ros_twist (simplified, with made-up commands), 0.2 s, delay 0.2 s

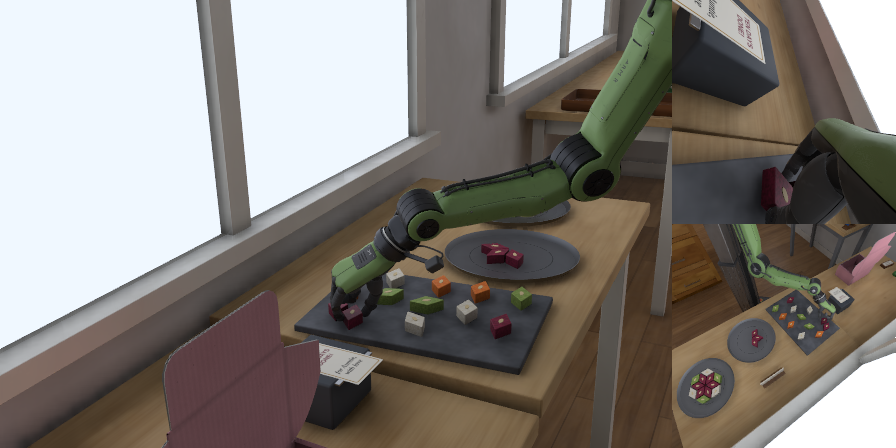R 545 -381 35, 0 -38 -93, 100 0 0, 16, tips 15 25 125, 15 70 126, 6 43 74, -10 41 65. Base. Camera 880 728 622, -25 -90 -34, -96 29 -5

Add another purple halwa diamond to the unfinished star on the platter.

twist: {linear: {x: -0.041, y: -0.055, z: 0.103}, angular: {x: -0.11, y: -0.06, z: -0.09}}
gripper: {position: 0.001}
thumb: {thumb_x: 0.000, thumb_y: 0.005, thumb_z: 0.000}
index: {index_x: 0.000, index_y: -0.006, index_z: 0.000}
middle: {middle_x: 0.000, middle_y: 0.000, middle_z: -0.013}
ring: {ring_x: 0.000, ring_y: 0.000, ring_z: -0.008}
cmd_vel: {linear: {x: 0.000, y: 0.000}, angular: {z: 0.00}}
